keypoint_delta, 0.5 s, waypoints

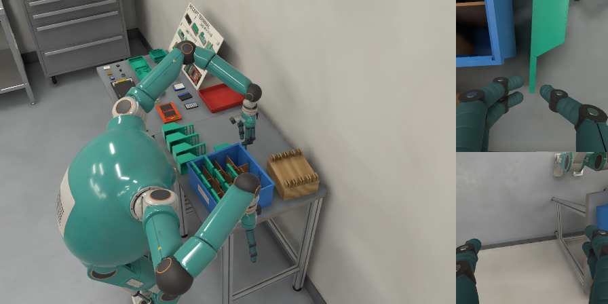R 52 1158 818, -1 100 0, -34 0 94, 126, tips 0 -75 146, 12 74 147, -12 74 147. L 71 1318 1427, -12 99 -5, -40 0 92, 20, tips 0 19 145, 12 -18 146, -12 -18 146. Base. Camera 2201, 0 70 72, 100 0 0

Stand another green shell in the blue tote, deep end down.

R500500500 L491569500499500504503500496t500500500i500500500m500500500 B500500500
